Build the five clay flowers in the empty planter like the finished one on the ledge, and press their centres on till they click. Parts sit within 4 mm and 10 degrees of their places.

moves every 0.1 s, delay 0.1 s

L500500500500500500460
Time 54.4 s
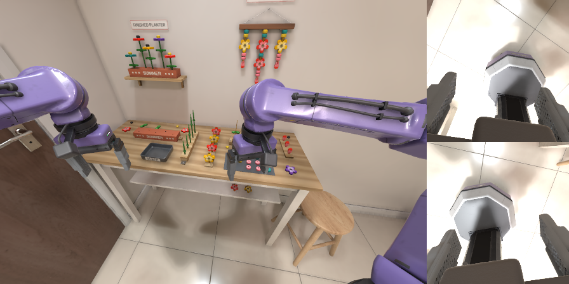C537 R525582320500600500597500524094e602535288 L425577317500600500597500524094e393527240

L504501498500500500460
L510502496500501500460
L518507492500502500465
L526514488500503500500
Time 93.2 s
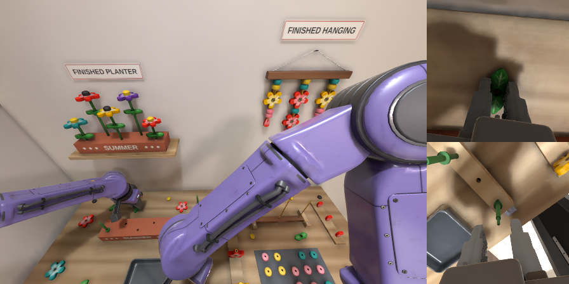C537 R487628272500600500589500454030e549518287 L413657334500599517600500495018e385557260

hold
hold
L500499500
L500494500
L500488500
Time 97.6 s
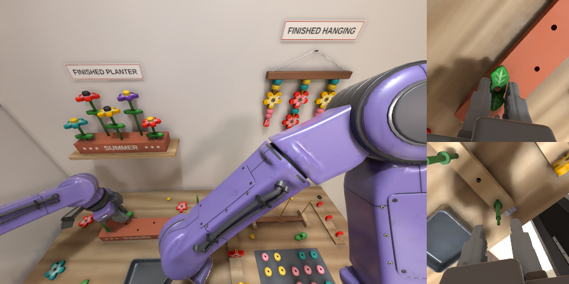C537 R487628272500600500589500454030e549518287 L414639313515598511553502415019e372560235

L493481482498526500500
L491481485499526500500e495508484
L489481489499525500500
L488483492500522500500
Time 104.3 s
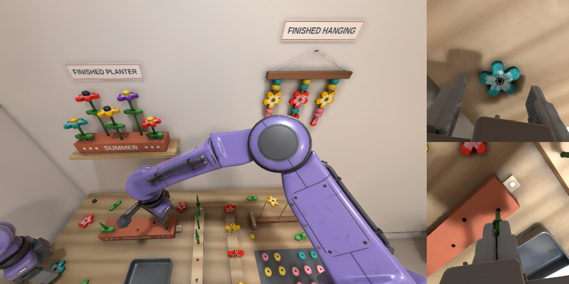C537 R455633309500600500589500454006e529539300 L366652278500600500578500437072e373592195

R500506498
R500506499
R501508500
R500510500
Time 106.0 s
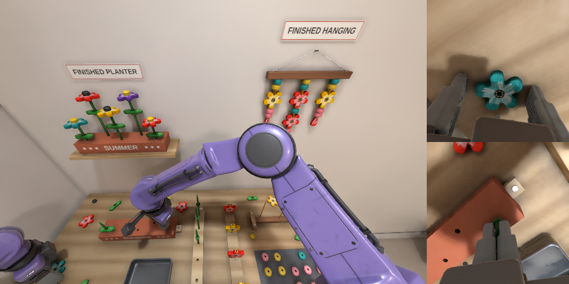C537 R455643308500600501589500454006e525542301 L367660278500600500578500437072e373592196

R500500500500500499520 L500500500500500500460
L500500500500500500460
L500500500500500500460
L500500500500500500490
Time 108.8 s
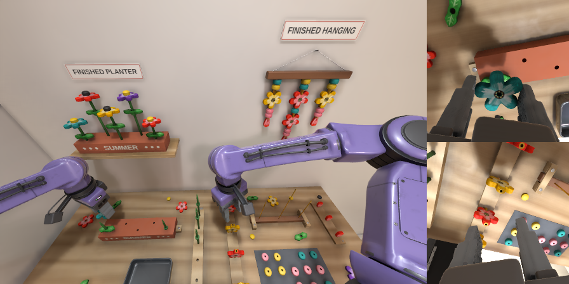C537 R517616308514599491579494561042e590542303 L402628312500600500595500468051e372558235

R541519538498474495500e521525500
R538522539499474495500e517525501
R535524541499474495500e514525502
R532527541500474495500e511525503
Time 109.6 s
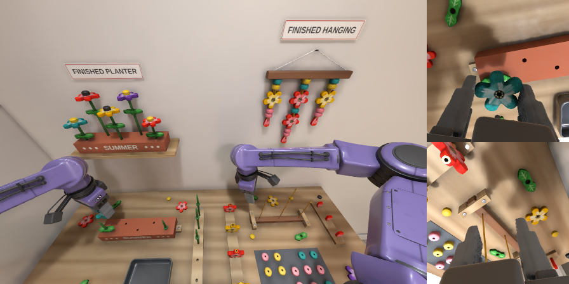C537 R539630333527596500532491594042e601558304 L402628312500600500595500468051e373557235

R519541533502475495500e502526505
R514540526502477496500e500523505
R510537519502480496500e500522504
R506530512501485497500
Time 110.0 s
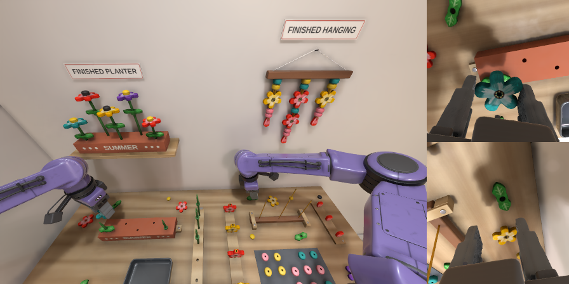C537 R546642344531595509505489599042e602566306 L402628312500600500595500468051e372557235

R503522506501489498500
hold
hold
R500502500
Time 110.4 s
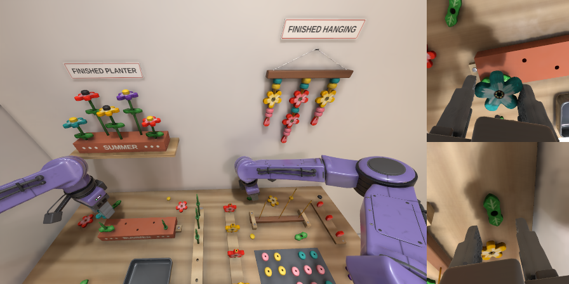C537 R547650347532594514491488599042e602570306 L402628312500600500595500468051e373557235

hold
hold
hold
L497501492
L494503484
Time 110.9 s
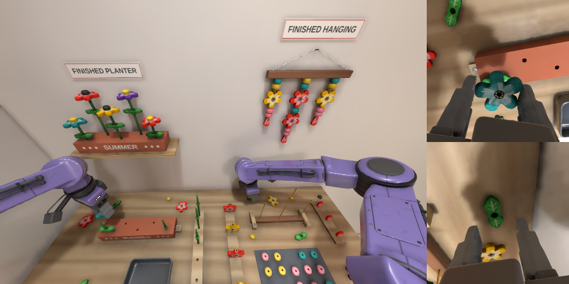C537 R547650347531594515490488599042e602570307 L402628312500600500595500468051e373557235

L492504480
L492505481
L495505487500501500500
L498506493
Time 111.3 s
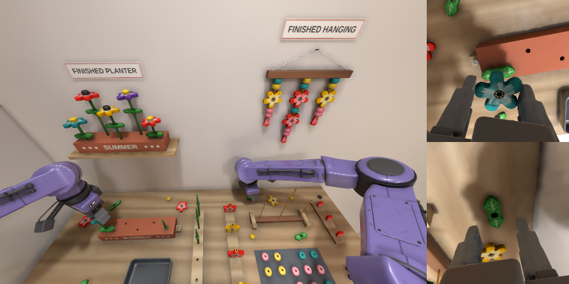C537 R547650347531594515490488599042e602570307 L400629307500600500595500468051e371560230

L500507498
L500507499
hold
hold
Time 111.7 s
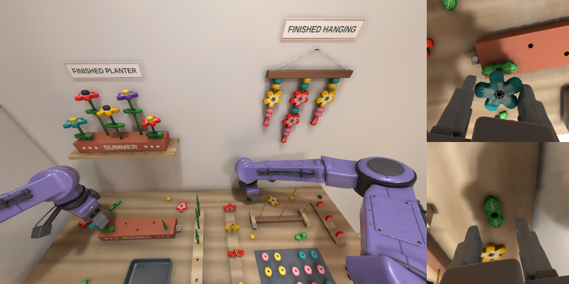C537 R547650347531594514490488599042e602570306 L399631305500600500594500467051e370561228

L500501500
hold
hold
hold
L500505500
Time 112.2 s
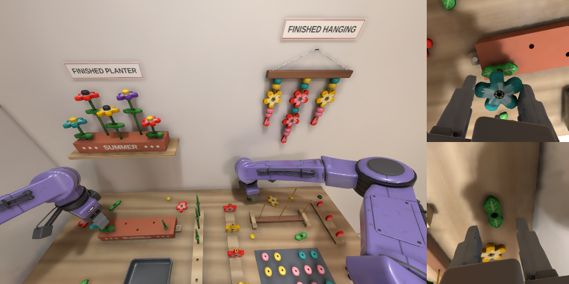C537 R547650347531594515490488599042e602570307 L399632305500600500594500467051e370562228

L500509499
L501510499
L501508500500500500513
hold
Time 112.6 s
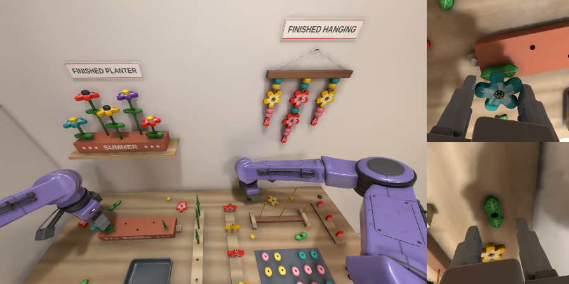C537 R547650347531594515490488599042e602570307 L399634305500600500594500467051e370562228

hold
hold
L500499500
L500492500
L501484499
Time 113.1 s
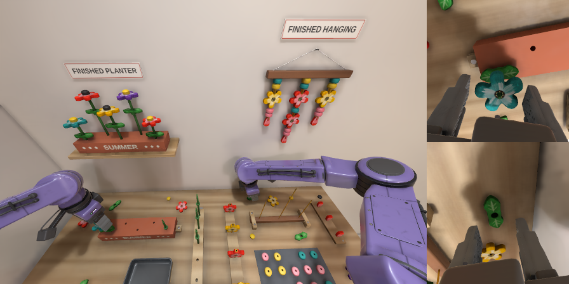C537 R547650347531594515490488599042e602570307 L399635305500600500594500467064e370562229

L507478497501499499500e499499494
L517476495501499499466e499497495
L532480493502498499500
L545486492503498499500
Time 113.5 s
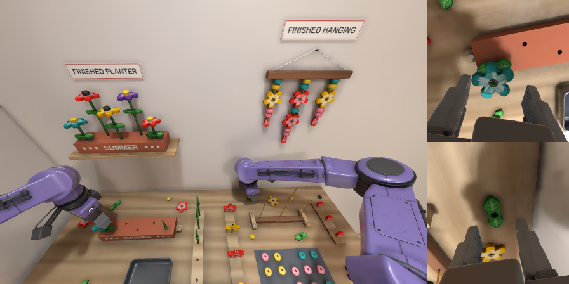C537 R547650347531594515490488599042e602570307 L402629305501600501595500468046e370562227

L555493497507498498500
L559499504512497498500
L558507518517497498500e508491523
L553515530520497498500e510493531
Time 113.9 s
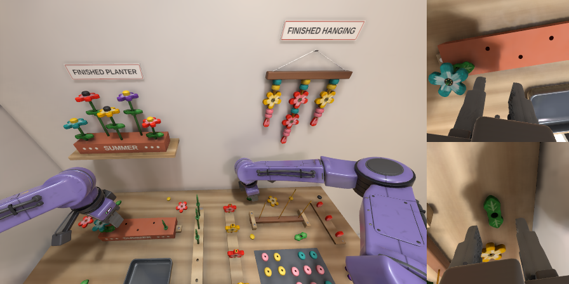C537 R547651347531594515490488599042e601570307 L419627304501600510596501471030e371558230

L546523543521497497500e513498540
L540528551522498497500
L534532556519498497500
L531534556515498497500
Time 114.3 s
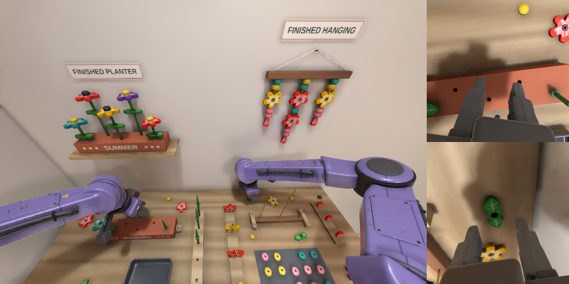C537 R547650347531594515490488599042e602570307 L433633318502595531597506475030e375556242

L527536556507498497500
L524537554500498497500e532516554
L520536549494498497500
L517533541490498497500
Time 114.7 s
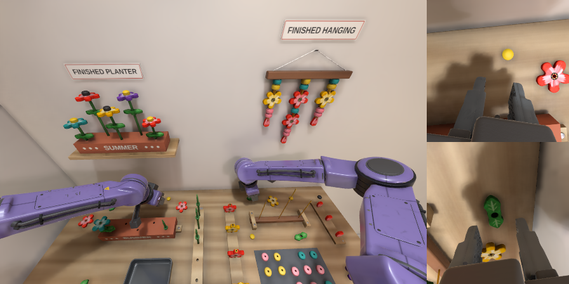C537 R547650347531594515490488599042e602570307 L441645335503593538597505478030e383558259

L513526531491499497500
L510519522492499498500
L505511513
L502506506
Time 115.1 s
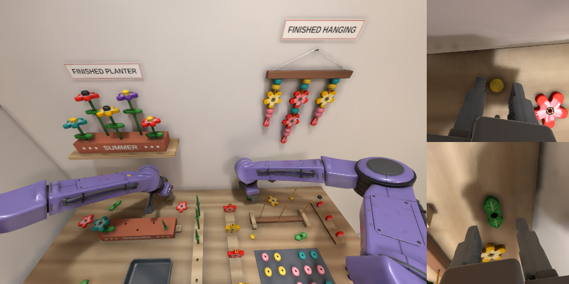C537 R547650347531594515490488599042e602570306 L445653345506596528598500479030e392564271

hold
hold
hold
L500503501
L500507501500501500500
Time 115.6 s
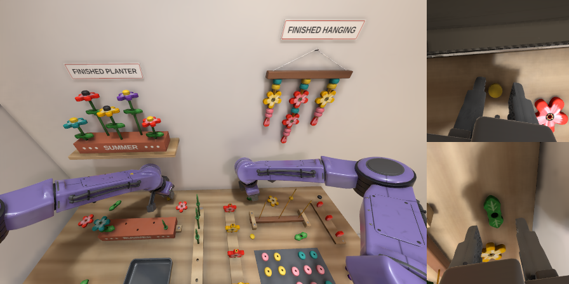C537 R547650347531594515490488599042e602570307 L446654346506596527598500479030e394565273

L499511501
L499512500
L499510500
L500507500
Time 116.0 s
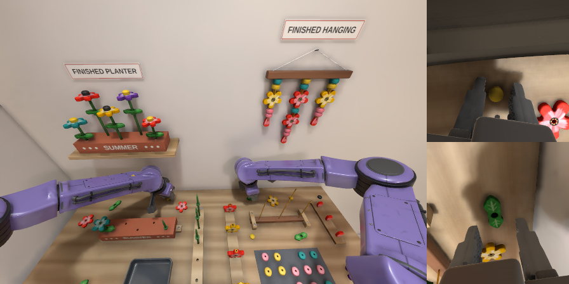C537 R547650347531594515490488599042e602570307 L446657346506596527598500479030e395566274

hold
hold
hold
L500500500500500500470
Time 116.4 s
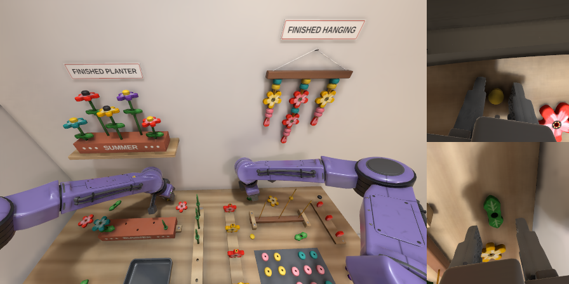C537 R547650347531594515490488599042e602570307 L446658346506596527598500479030e395567274

hold
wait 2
L499499499
L498493496e495499496
L495486491
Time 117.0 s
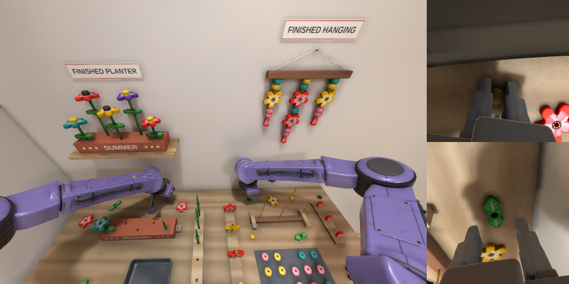C537 R547650347531594515490488599042e602570307 L446658346506596527598500479017e395567274

L489481479
L483478467
L475472456
L469466451e462485449
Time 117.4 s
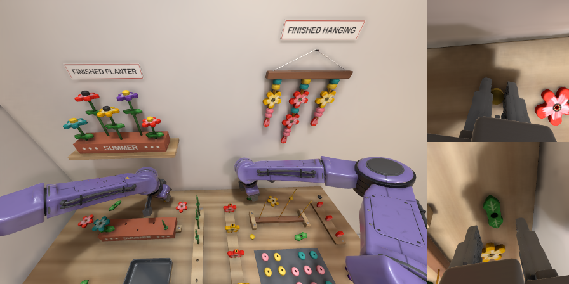C537 R547651347531594514490488599042e602570306 L443654341506596527598500479017e390564269

L466459449
L463457450
L459455453
L456456456
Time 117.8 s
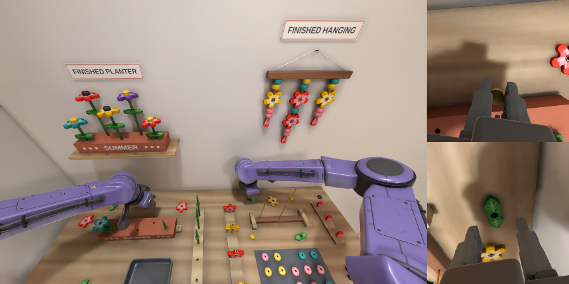C537 R547651347531594514490488599042e602570307 L433642326506596528598500479017e378559251

L449460462
L444466468
L442477476
R500500500 L446487484
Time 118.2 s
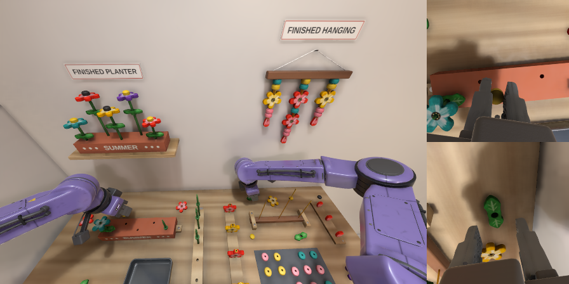C537 R547651347531594514490488599042e602570307 L417628313506596528598500479017e370562227

L456498491
L469505496
L482506498500499501500
L491505499
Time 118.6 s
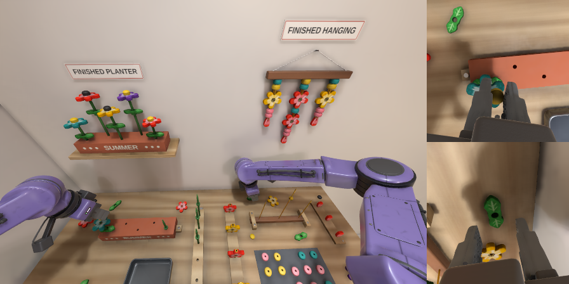C537 R547650347531594515490488599042e602570307 L403626308507596527598499479017e368570216

hold
hold
hold
L500501499
L500503498
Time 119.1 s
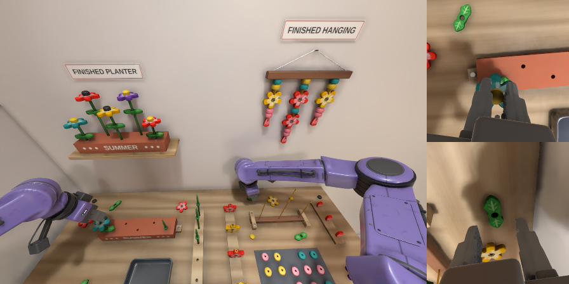C537 R547651347531594515490488599042e602570307 L400627308505596527598500479017e368571215

L500505497
L500506497
L500506498
L500505499
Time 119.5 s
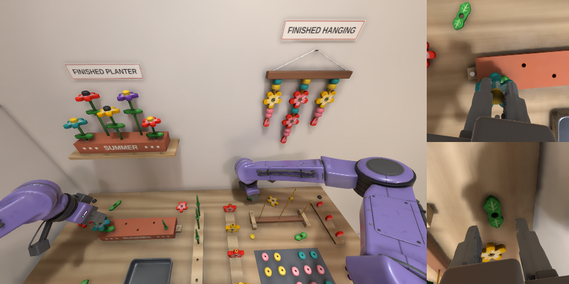C537 R547651347531594515490488599042e602570307 L400628307506596527598500479017e368572214

L500506500
L500506500
L500505500
hold
